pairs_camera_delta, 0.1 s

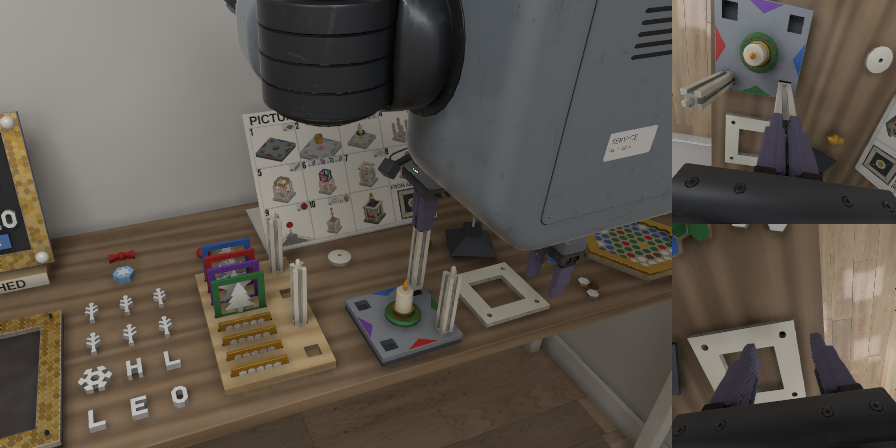R 395 105 1087, -2 83 55, 38 52 -76, 56. L 155 -5 1027, -2 83 56, -38 -52 76, 7. Base. Camera 749, 2 -83 -55

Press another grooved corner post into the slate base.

R: position x=+0 y=+0 z=+0 grip=+1 | L: position x=+0 y=+3 z=+3 grip=-7 | base forward=+0 left=+0 turn_left=+0.0
